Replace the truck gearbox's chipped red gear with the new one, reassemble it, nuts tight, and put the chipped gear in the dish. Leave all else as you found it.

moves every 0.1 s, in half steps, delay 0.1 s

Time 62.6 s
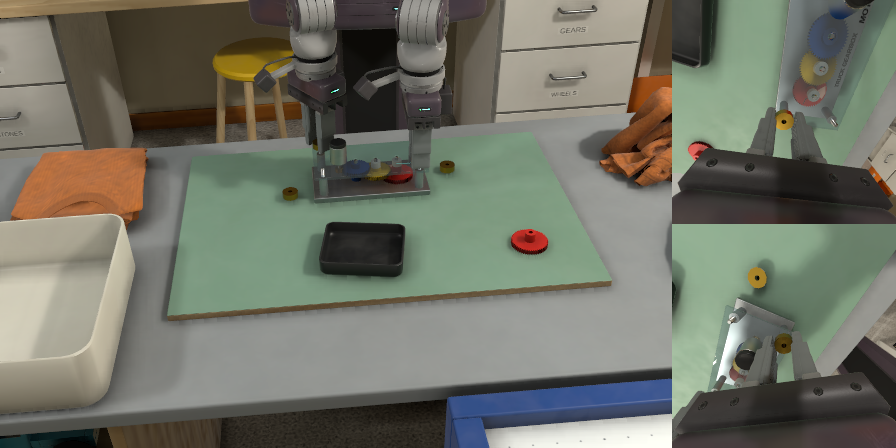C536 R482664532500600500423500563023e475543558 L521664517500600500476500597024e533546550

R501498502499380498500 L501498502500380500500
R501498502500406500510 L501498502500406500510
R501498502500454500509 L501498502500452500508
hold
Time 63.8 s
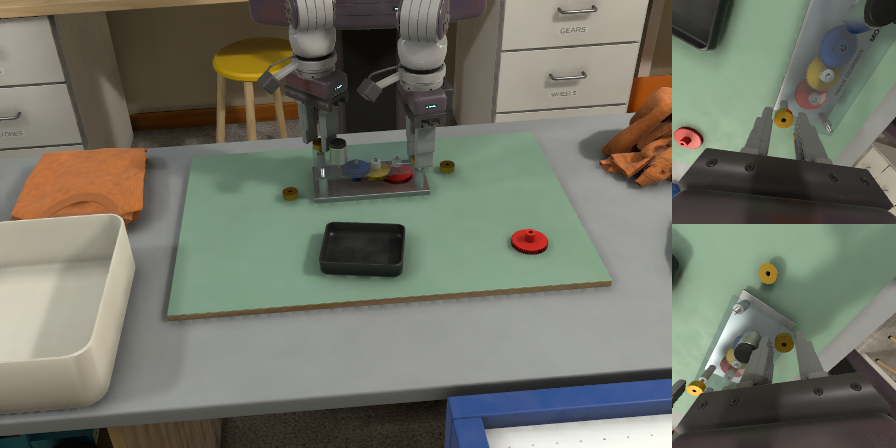C536 R482664532501600500442501581032e474542559 L521663517499600499501501600032e533546550

R501500502501622502500 L501500502500622500500
R501498502501620502500 L501498502500620500500
R501498502500622500500 L501498502500622500500
R501498502500622500500 L501498502500622500500
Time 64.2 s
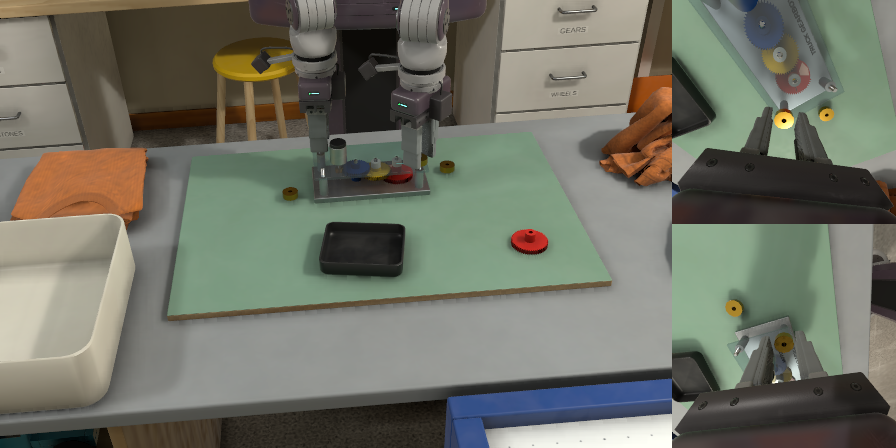C536 R482664532500600500528500596032e474542559 L521663517499600499579501561032e533546550

R499498503500618500500e499504503 L499498503500618500500
R500498500500620500500e498502505 L499498503500620500500e498498494
R501498502500620500500 L501498502500620500500
R501498502500622500500 L500500500500622500500
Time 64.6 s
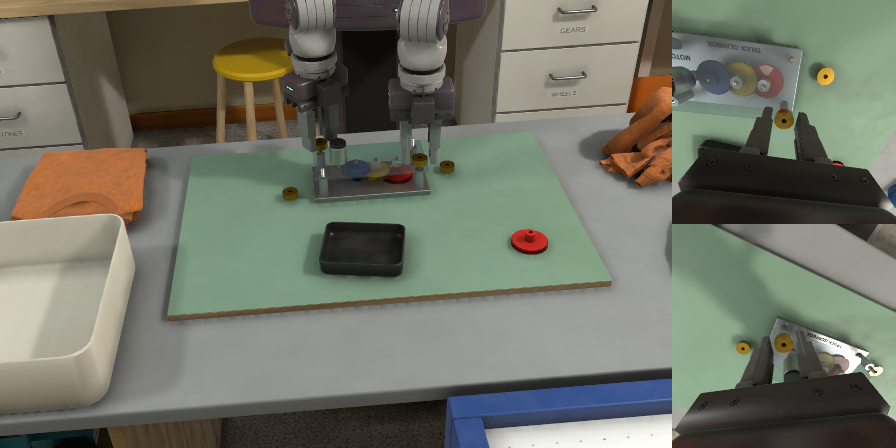C536 R482664532501600500592500538032e474542559 L521663517499600500597501476032e533545550

R501500502501618502500 L500500500500620500500
R500500500501618502500 L501500502498618501500
R501502502500622500500 L501500502498620501500
R499502503498622501500 L501502502500622500500
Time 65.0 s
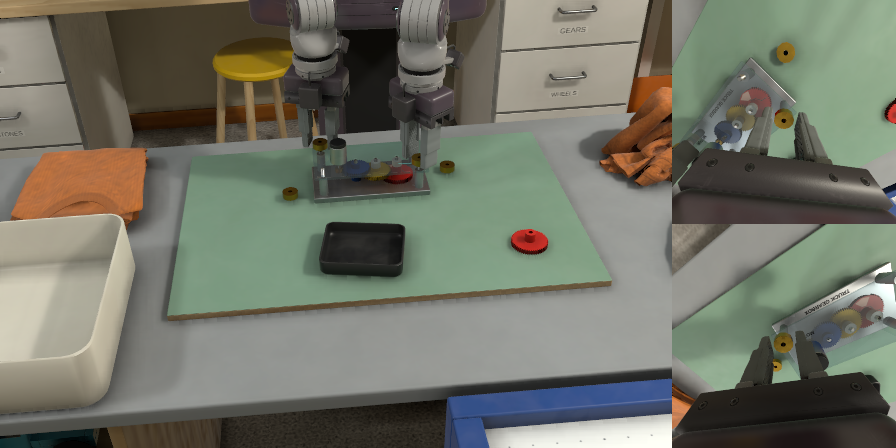C536 R482664532500600500588500452032e474543559 L521664517499600499542500409032e533546549

R499502503498622501500 L499502503500622500500
R501502502500620500500 L499500503498620501500
R501500502500620500500 L501500502498620501500
R501498502500592500487 L501500502500592500487
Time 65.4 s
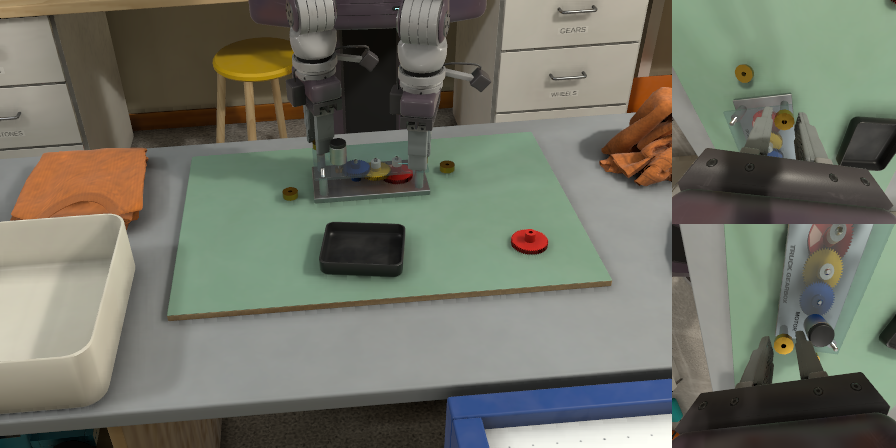C536 R482665532500600500516500401032e474543559 L521664517499600499455499411032e533546549

R501498502500544500500 L500498500500544500500
hold
hold
R500498500498472501500 L501498502499474498500
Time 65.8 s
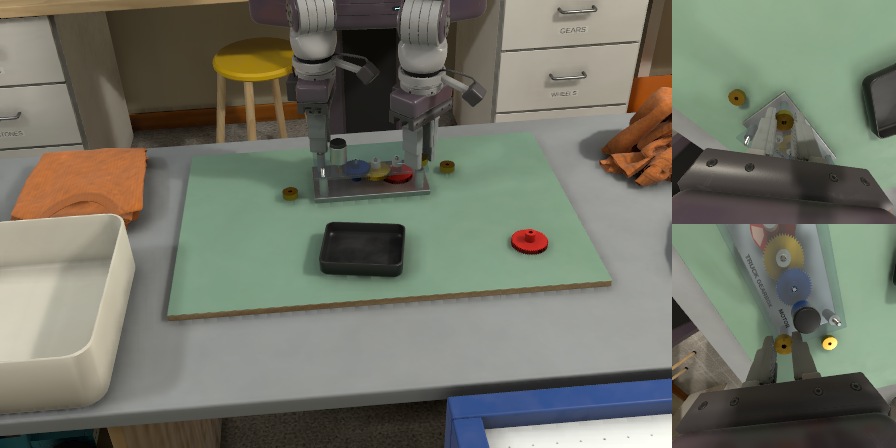C536 R482665532500600500485500401023e474543559 L521664517499600500430499429023e533546549

R498498501500426500495 L501498502499426498500
R500498500500392500500 L501498502500392500500
R500498500500380500500 L501498502500380500500
R500498500499378498500 L501498502500378500500
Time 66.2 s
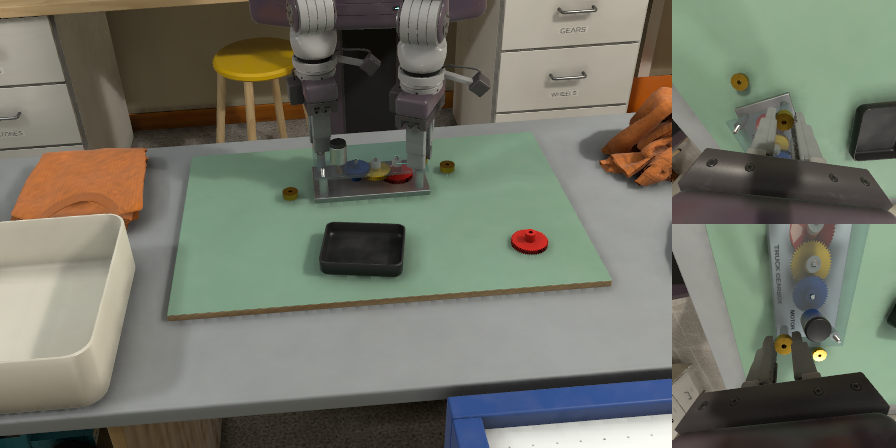C536 R482665532500600500542500409023e474543559 L521664517499600499480499402023e533546549

R500498500499380498500 L501498502500380500500
R500498500500378500500 L501496502500378500500
R500498500498378501500 L501496502500378500500
R500498500500380500500 L501496502500382500500
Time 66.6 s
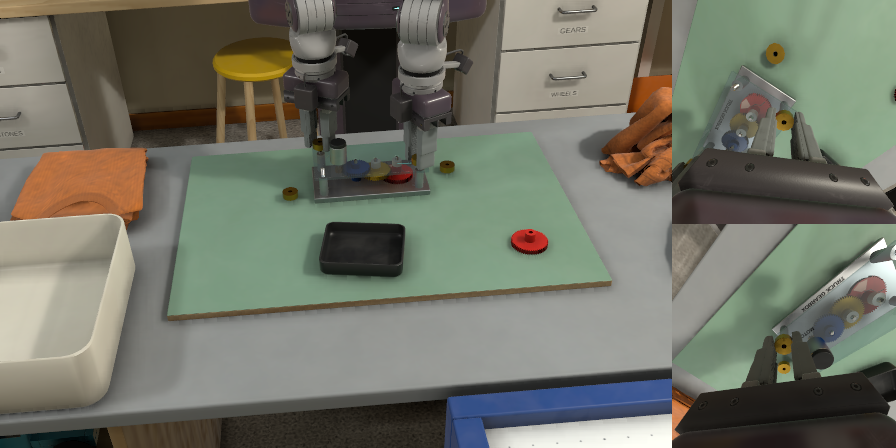C536 R482665532500600500597500476023e474543559 L521664517499600499565500424023e533546549

R500498500500378500500 L501496502500380500500
R500498500499378498500 L501496502500378500500
R500498500499380498500 L501496502500380500500
R500498500499380498500 L501496502500378500500
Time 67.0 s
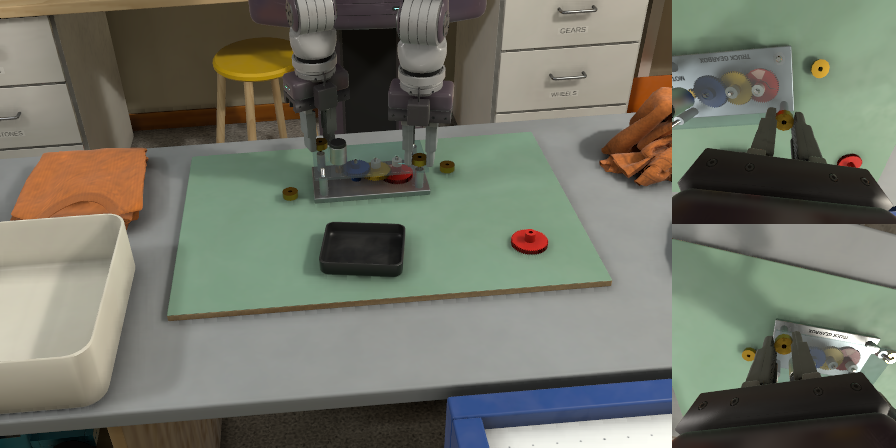C536 R482665532500600500579500561023e474543559 L521664517500600499600500503023e533546549

R502498499500380500500 L501496502500380500500
R503498501500378500500 L501496502500380500500
R503498501499380498500 L500498500500380500500
R501498502499380498500 L500498500500380500500
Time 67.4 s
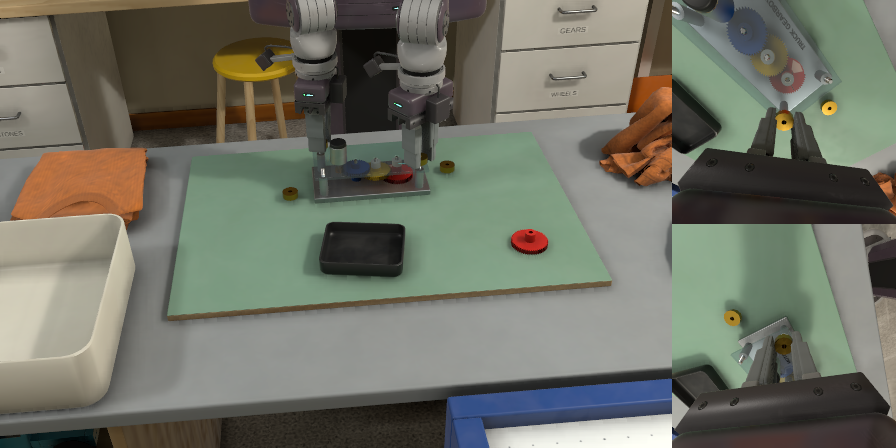C536 R482664532500600500501500600023e474543559 L521664517500600499560501580023e533546549

R501498502499382498500 L501498502500382500500
R501498502499380498500 L499498503498380501500
R501496502500380500500 L499496503498380501500
R501494502500380500500 L501494502500380500500
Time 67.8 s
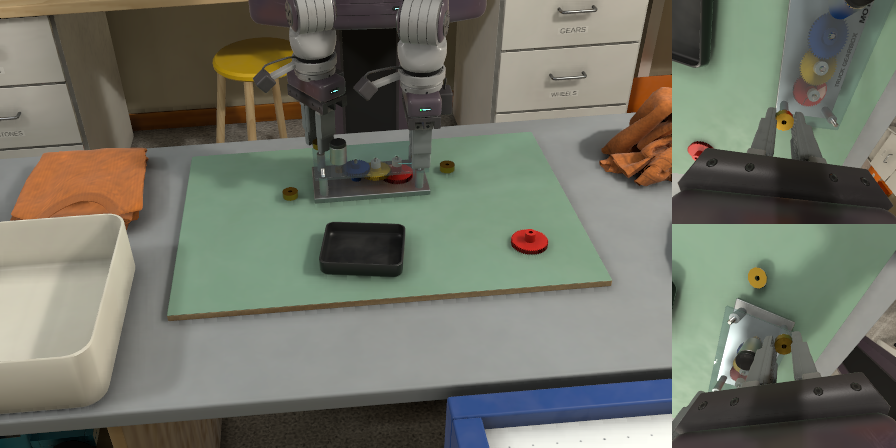C536 R482664532500600500423500564023e474543559 L521664517500600499476501597023e533546550

R501494502500378500500 L501494502500378500500
R501496502499406498500 L501494502500406500500
R501496502499456498500 L499496503500456500500
R501498502500488500500 L498498501500486500500
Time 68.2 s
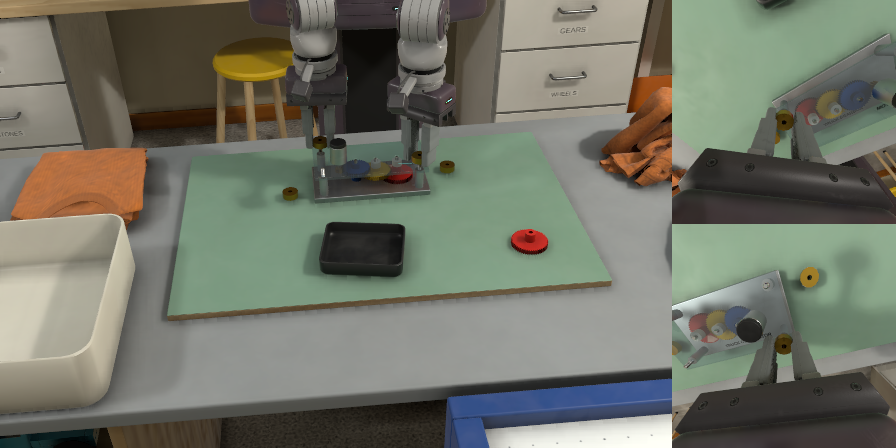C536 R482664532500600500400500494023e474542559 L521663517499600499416500555023e533545550

hold
L501498502
R499490503 L501492502500502500500
R499478503500504500500 L501480502500506500500
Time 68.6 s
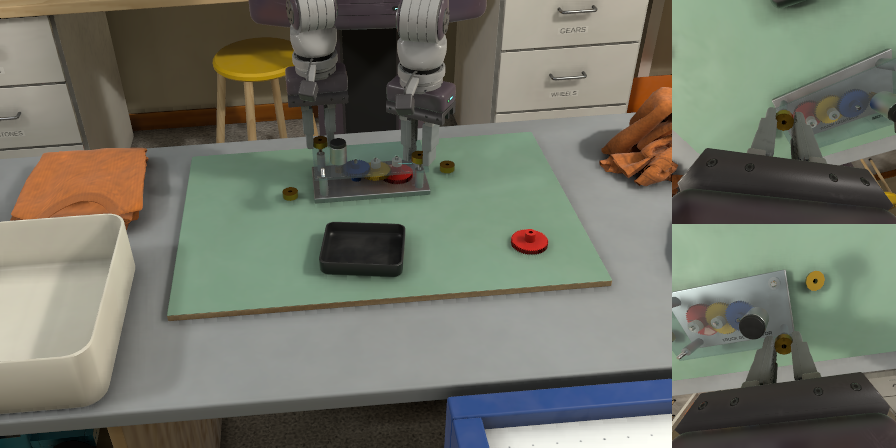C536 R482664532500600500400500493023e474542559 L521663517499600499415500553023e533545550

R492472503500530500500 L507472502500530500500
R482476504500572500500 L518476504500572500500
R474492503500602500500 L527494505500602500500
R466516506500612500500 L532518505500612500500
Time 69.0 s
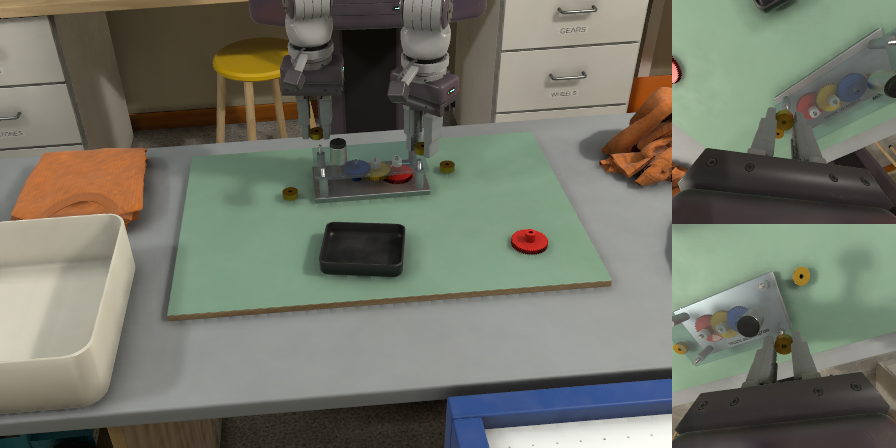C536 R480659532501600499404501529023e471538561 L524658517499600499440500580023e536542552

R463532505501612502500 L535532502500612500500
R463538505501612502500 L536538504500612500500
R466540506499612503500 L532540505500612500500
R472540506498610501500 L525540506498612501500
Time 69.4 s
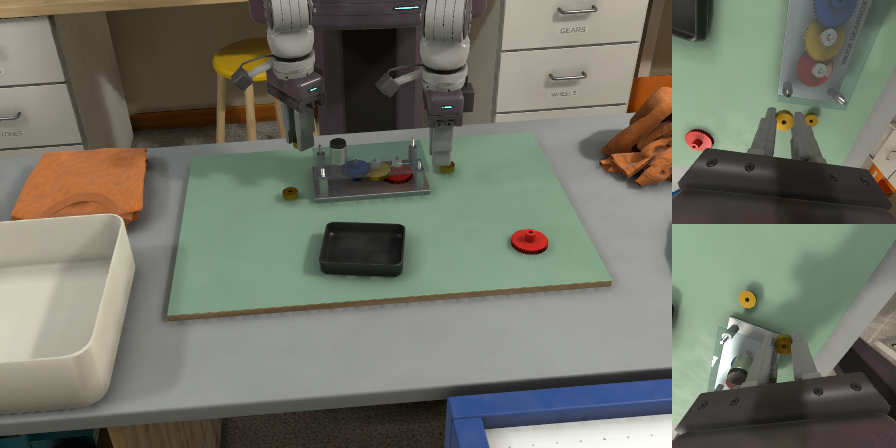C536 R472666533500600500458500591023e467544557 L531666517499600500519500598023e540547548

R482538502500612500500 L518538504498614501500
R488536502500612500500 L511534502500614500500
R494532502501596502500 L506528500499596498500
R499526503500568500500 L503526503500566500500
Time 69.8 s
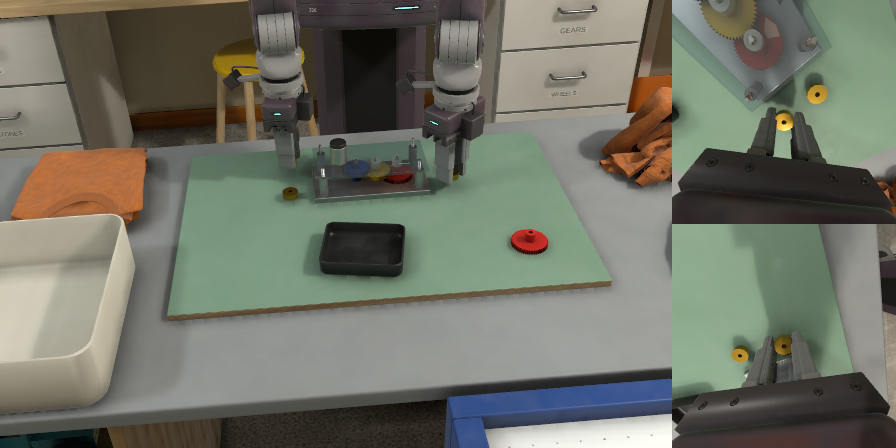C536 R468675533500600500537500593023e466551552 L535674518499600500585500552023e541553544

R501516502498536501500 L499516503498536501500
R501504502498514501500 L499506503498514501500
R501500502 L501500502500504500500
hold
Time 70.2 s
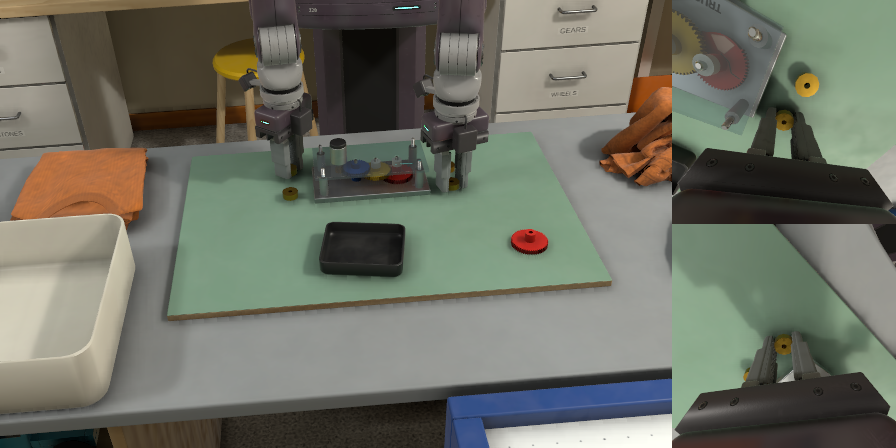C536 R468678533500600499559501581023e466552551 L535677518499600499595501531023e541555543

hold
R500498500 L500498500
hold
hold
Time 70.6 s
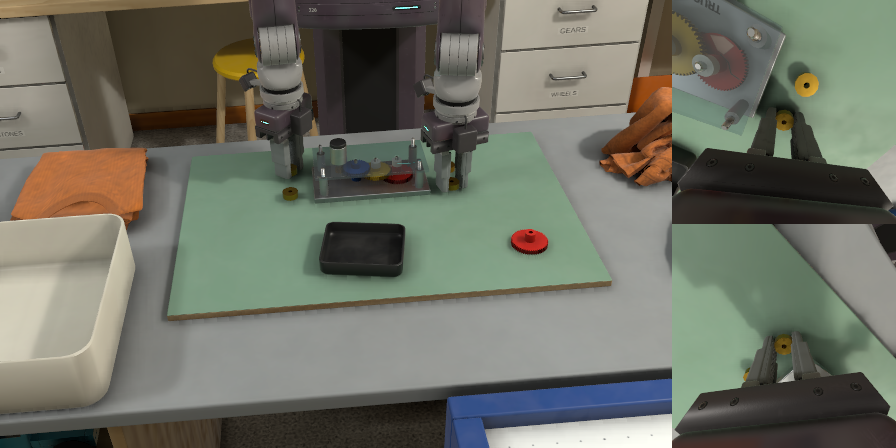C536 R468678533500600499558500581023e466552551 L535677517499600500595501531023e541555543

hold
R501498502500500500510 L501498502498500501510
R501498502500500500509 L501498502500500500509
L499498503500500500500
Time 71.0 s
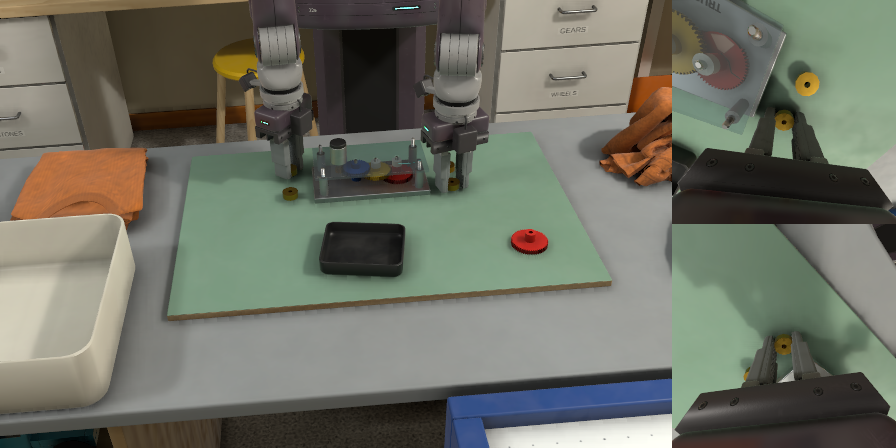C536 R468678533500600500558500581033e466552551 L535677517499600499595501531033e541555543

R499490503500506500500 L499492503500510500500
R499476503500512500500 L501482504500526500496
R503450501500526500500 L501470504500556500500
R508424499500544500510 L501464502500588500500
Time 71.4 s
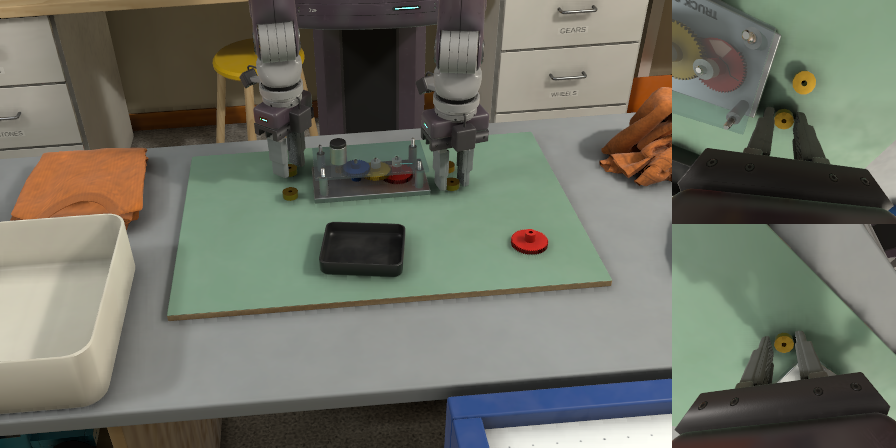C536 R468674533500600500564500577032e466548554 L535675518499600500599501517028e541552545

R530420489500554500500 L500458500500608500500
R559434474500556500500 L501456502500614500500
R579450465500556500500 L500458500500614500500
R582462463502556499500 L500466500500614500500
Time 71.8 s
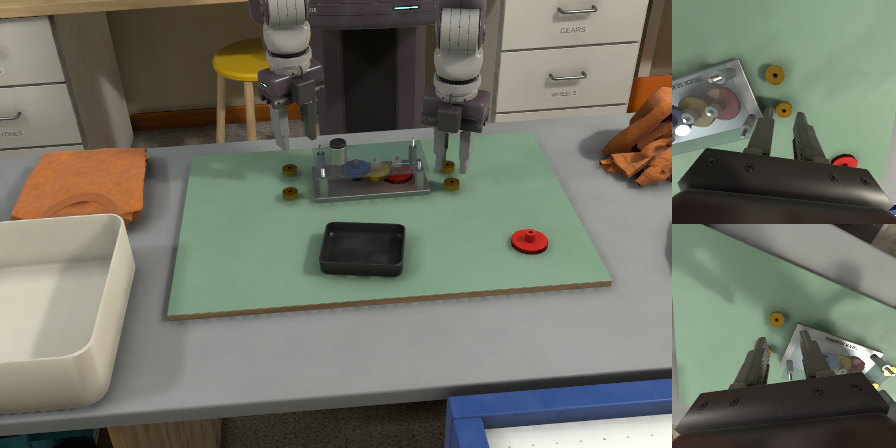C536 R477659529500600499588500547042e471538560 L535666518500600499581500442028e542546549

R566474471502554499500 L501476502500612500500
R544482482500554500500 L499486503500612500500
R524490491500538500500 L499492503500580500500
R508496497499516498500 L499496503500534500500
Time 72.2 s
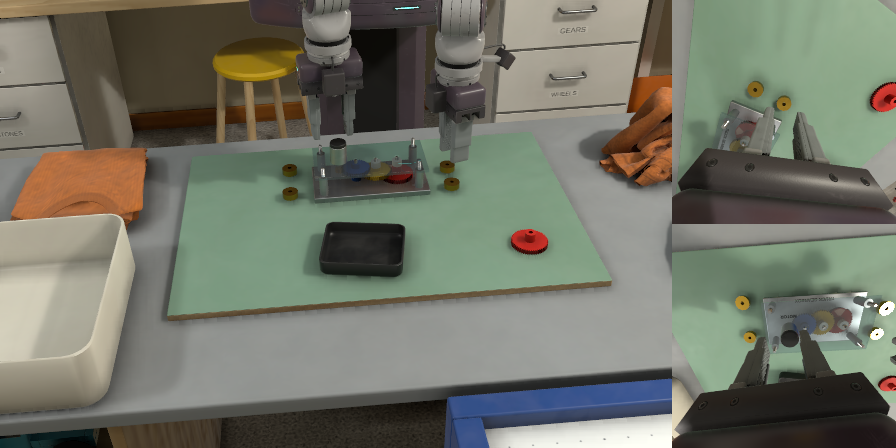C536 R489654524499600500600501509042e477538560 L535662518500600499514500401028e542543551

hold
hold
R501508502e499512503 Le501506508
R501518502
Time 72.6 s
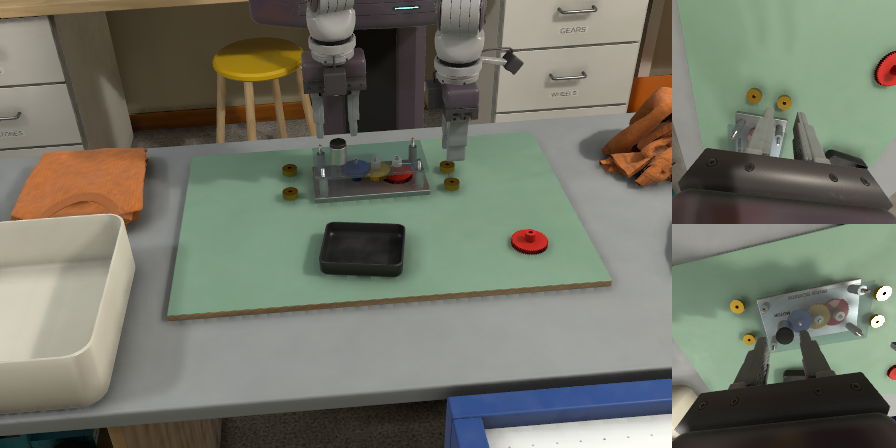C536 R490654523500600500600500506042e476539560 L535661518500600499506500400028e542543551

R501532502
R501540502
R501538502
R501524502
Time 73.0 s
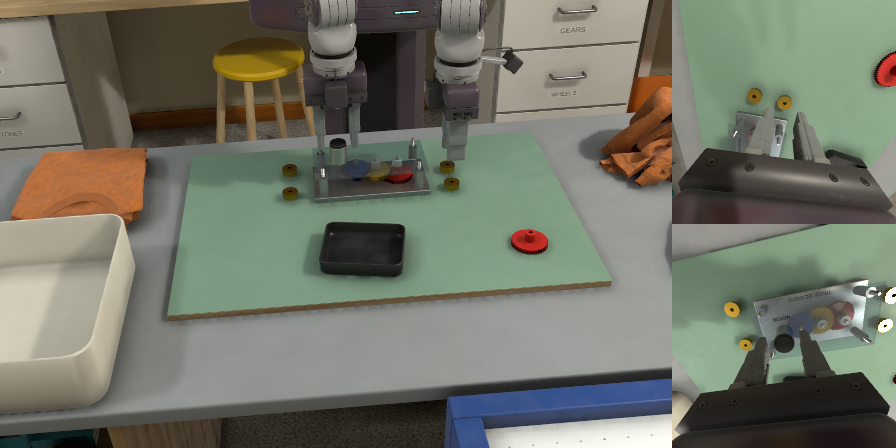C536 R490662523500600500600500506042e478545557 L535661518500600500506500400028e542544552

R501512502
hold
hold
R498498501500500500476
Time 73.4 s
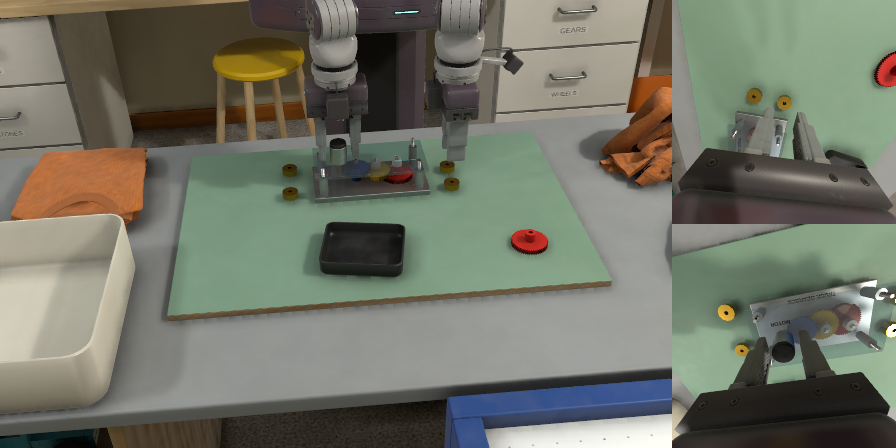C536 R490664523500600500600500506042e478546556 L535661518500600500506500400028e542544552

hold
hold
hold
R501498502
R501486502
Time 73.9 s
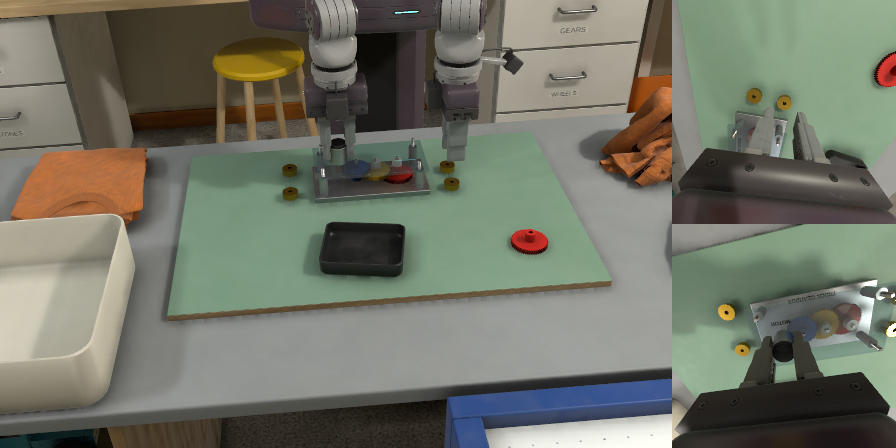C536 R490664523500600500600500506027e478546556 L535662518500600500506500400028e542544552

R499470503
R492454503
R481446501 L499496503
R449460500 L499486503
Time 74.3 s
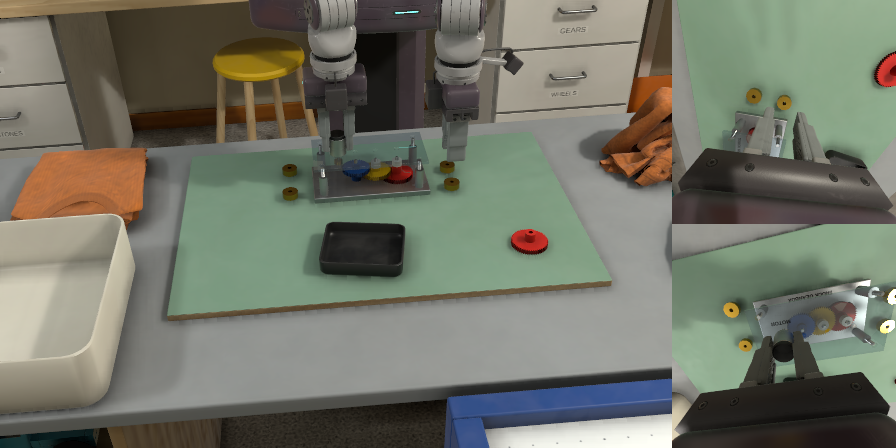C536 R489657523500600499600500506027e475540560 L535661518499600500506500400028e542544552

R416482497 L492476503
R396494496 L470472505
R392500495 L444472510
R390502496 L424488513
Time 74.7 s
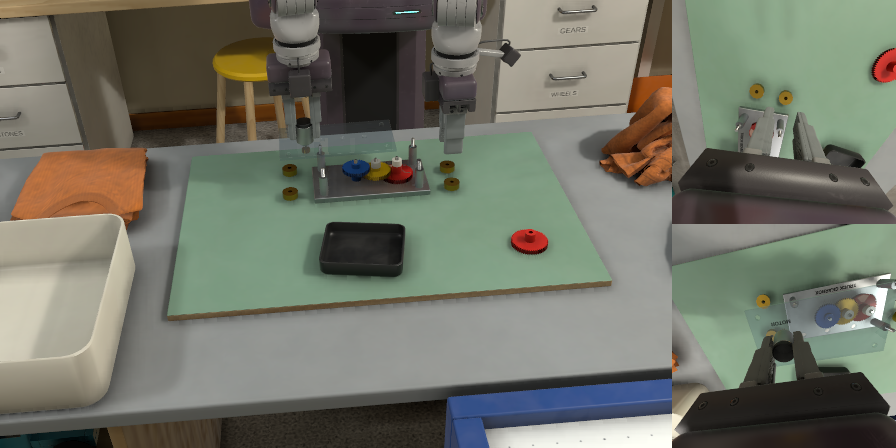C536 R471654522501600500600499506027e463538560 L531657518500600499506499400028e539540555

R392500497 L412508515
R398500495 L406516517
R407500496 L406518517
R431500498 L412516515
